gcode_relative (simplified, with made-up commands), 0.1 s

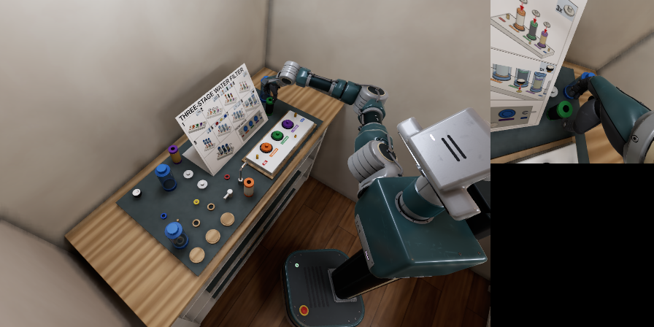R 265 -741 125, 1 0 -100, 34 -94 1, 52, tips 15 13 124, 24 80 125, 7 81 125, -10 40 66, -21 39 60. Base. Camera 429 215 954, -2 -57 -82, -100 5 0

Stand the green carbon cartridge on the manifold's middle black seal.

G91 G1 X0.3 Y0.0 Z-9.5 A0.0 B0.0 C0.0 S52.0
